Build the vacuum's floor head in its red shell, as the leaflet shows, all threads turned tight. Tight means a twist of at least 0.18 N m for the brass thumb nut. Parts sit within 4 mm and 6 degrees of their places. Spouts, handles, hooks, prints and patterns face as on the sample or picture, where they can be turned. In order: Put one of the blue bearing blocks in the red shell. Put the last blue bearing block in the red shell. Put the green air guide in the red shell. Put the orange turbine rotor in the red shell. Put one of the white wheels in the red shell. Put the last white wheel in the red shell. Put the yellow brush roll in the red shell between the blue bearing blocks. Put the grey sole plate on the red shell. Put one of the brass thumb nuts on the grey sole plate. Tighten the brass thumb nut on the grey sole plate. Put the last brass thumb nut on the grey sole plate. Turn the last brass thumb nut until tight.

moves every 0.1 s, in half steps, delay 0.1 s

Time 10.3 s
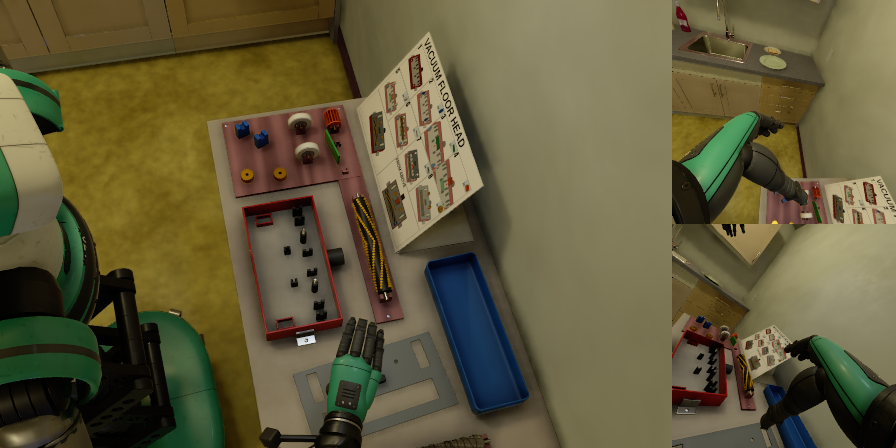C562 R518792345514577563517436575096t515488623i521606624m504606625r487607622l472604602e434785267 L444724492570567524544487411096t515512623i521394624m504394625r487393622l472396602e347718484

Li495500500m501556465r502563471l505552498
Lm502543453r502555450l507563472
Li498500500m502519463r502529451l505543452
Lr501506471l503516462
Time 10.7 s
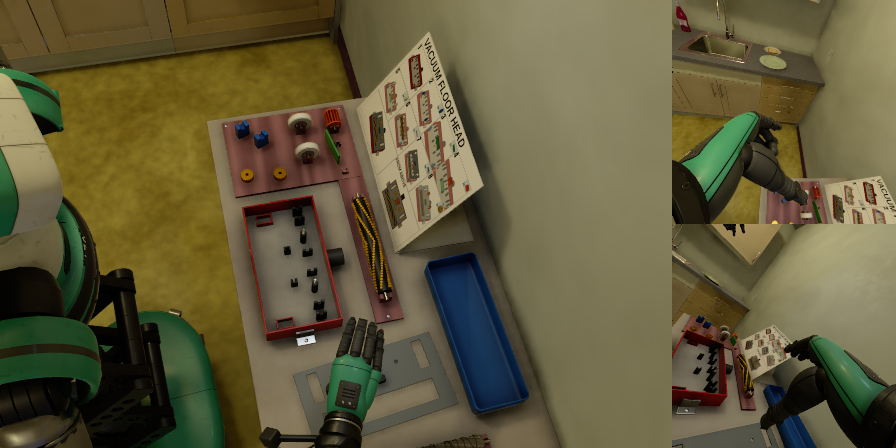C562 R518792345514577563517436575096t515488623i521606624m504606625r487607622l472604602e434785267 L444724492570567524544487411074t515512623i516395624m505451593r489454596l476446601e347718484

Ll500499482
Lr501499497l500499495
R500512500 Lm500500499l500499497
R500536500 Lr500500499
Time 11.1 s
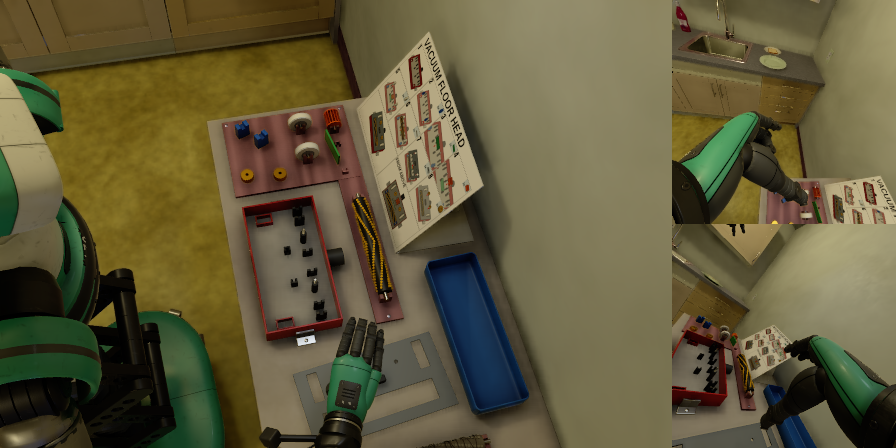C562 R518792345514577563517436575096t515488623i521606624m504606625r487607622l472604602e434785267 L444724492570567524544487411072t515512623i516395624m506457575r490460567l478461562e347718484

R498554501
R500558500 Ll500500499
R500544500
R498522501
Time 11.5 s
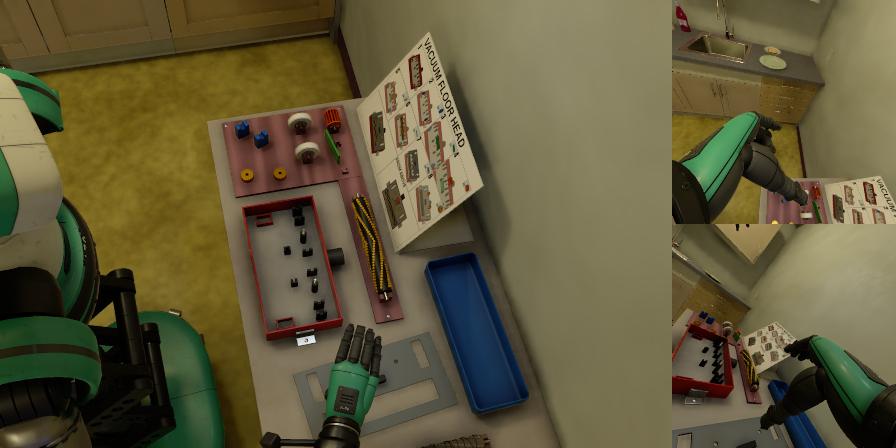C562 R518801345514577563516436575096t515488623i521606624m504606625r487607622l472604602e432788270 L444724492570567524544487411072t515512623i516395624m506456574r490460566l478461560e347718484

hold
hold
hold
L502500499
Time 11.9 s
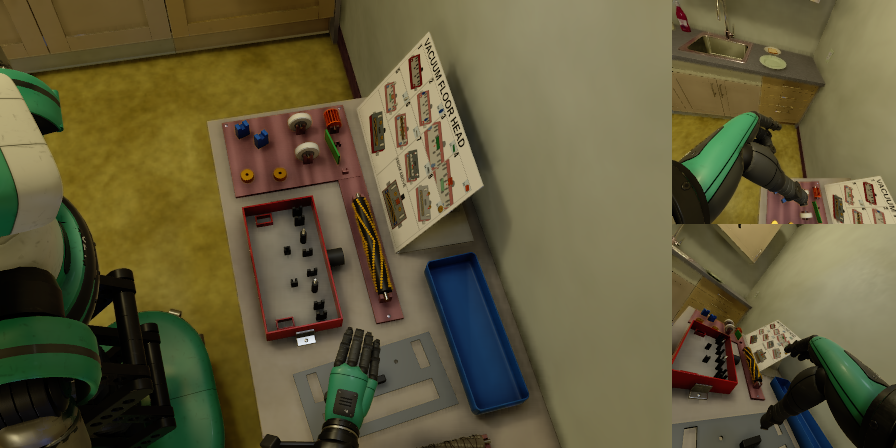C562 R518804345514577563516436575096t515488623i521606624m504606625r487607622l472604602e432789271 L444724492570567524544487411072t515512623i516395624m506456574r490460566l478461560e347718484

L508500498501506502500
L520502496504512507500
L535506493506520511500
L551512488509530514500
